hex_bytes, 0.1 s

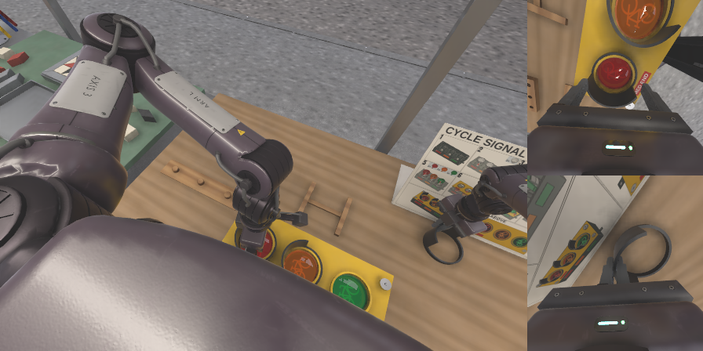R 554 707 249, 0 100 0, 26 0 -97, 5. L -15 572 178, -1 100 0, -22 0 -98, 98. Base. Camera 746, 0 85 53, 100 0 0

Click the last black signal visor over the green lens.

803803804800800800FFF82D80181E80580A8FB1B0800800800
